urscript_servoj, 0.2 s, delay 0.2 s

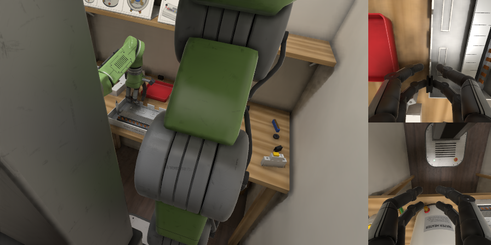R joints -4 -50 39 126 117 151 31, 247 -186 918, 1 0 -100, 0 100 0, 25, tips 19 -21 146, 18 20 147, -18 20 147, -18 -20 147. L joints 1 -1 31 68 137 122 137, 502 209 820, 1 1 -100, -100 -1 -1, 24, tips 18 20 147, 18 -20 147, -18 -11 144, -18 12 144. Torso joints 770. Base. Camera -193 -233 1442, 70 20 -68, 35 -93 8
servoj([-0.0681, -0.8728, 0.6775, 2.1921, 2.0431, 2.6433, 0.5424]) # right
rq_move(204) # right
set_thumb([0.019, -0.021, 0.146]) # right
set_index([0.018, 0.020, 0.147]) # right
set_middle([-0.018, 0.020, 0.147]) # right
set_ring([-0.018, -0.020, 0.147]) # right
servoj([0.0208, -0.0154, 0.5448, 1.1914, 2.3980, 2.1230, 2.3958]) # left
rq_move(206) # left
set_thumb([0.018, 0.020, 0.147]) # left
set_index([0.018, -0.020, 0.147]) # left
set_middle([-0.018, -0.011, 0.144]) # left
set_ring([-0.018, 0.012, 0.144]) # left
set_torso([0.770])
set_base([0.000, 0.000, 0.0000])

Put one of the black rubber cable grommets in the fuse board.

servoj([-0.0678, -0.8745, 0.6783, 2.1933, 2.0427, 2.6437, 0.5416]) # right
rq_move(203) # right
set_middle([-0.018, 0.020, 0.146]) # right
servoj([0.0272, -0.0385, 0.5993, 1.2122, 2.3572, 2.2119, 2.3369]) # left
set_thumb([0.018, 0.020, 0.146]) # left
set_middle([-0.018, 0.006, 0.136]) # left
set_ring([-0.018, -0.006, 0.136]) # left
set_base([0.000, 0.000, -0.0002])
